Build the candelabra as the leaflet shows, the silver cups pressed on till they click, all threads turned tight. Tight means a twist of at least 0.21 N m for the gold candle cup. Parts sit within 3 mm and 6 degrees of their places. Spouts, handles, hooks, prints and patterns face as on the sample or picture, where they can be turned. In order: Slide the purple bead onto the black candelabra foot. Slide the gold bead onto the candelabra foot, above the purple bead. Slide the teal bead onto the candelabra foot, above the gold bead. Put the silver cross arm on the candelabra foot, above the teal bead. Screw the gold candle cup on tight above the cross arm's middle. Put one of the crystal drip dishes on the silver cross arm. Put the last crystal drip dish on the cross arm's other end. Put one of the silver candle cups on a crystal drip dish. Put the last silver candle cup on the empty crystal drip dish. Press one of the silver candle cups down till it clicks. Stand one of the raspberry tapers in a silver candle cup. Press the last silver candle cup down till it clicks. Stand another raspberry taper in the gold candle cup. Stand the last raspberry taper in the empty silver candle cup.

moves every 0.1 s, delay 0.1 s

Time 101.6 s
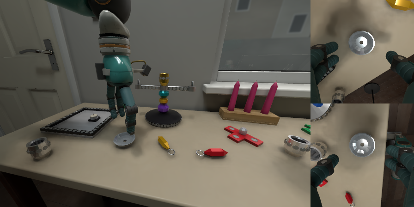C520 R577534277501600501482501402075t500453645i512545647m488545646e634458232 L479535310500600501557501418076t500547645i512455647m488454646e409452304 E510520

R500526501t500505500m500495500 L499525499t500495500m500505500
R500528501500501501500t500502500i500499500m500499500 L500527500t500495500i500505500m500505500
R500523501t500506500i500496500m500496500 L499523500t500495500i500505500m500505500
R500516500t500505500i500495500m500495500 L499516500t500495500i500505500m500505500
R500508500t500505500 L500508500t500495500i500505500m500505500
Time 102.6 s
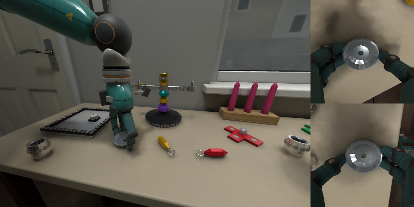C520 R577548278500600501481501402050t500466645i512534647m488534647e634465236 L479548309500600501557501418050t500534646i512467647m488467647e410460306 E510520

R500499500t500506499i500497499m500497499 Lt500492498i500506499m500505499
R499493501t500511498i500495499m500496499 Lt500490498i500508499m500507499
R497485504500501500500t500512498i500493499m500494499
R492476512500504500500t500510498i500492499m500492499 Lt500490498i500509498m500508499
R485470521500506500500i500491498
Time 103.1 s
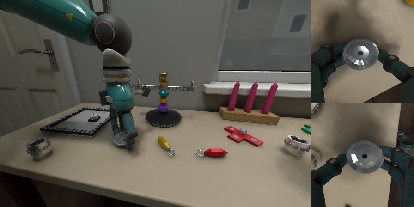C520 R576544279500600501480501402046t500469645i512533647m488532646e634464236 L479548309500600501557501418048t500532645i512468647m488468646e410460306 E510520

R479466529500508499500t500509498i500490498m500492499
R475464534500509499500 Li500508499
R474465536500509500500
R473467537500508501500e477493538
R472469537500508500500
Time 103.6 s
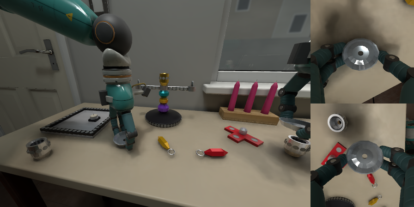C520 R564525295500600501465501406045t500469645i512532646m488531646e627462251 L479548309500600501557501418047t500532645i512468646m488468646e410460306 E510520

R471470538500509500500
R471473539500509500500
R470475541500509500500
R469477541501509500500
R469479542501509500500
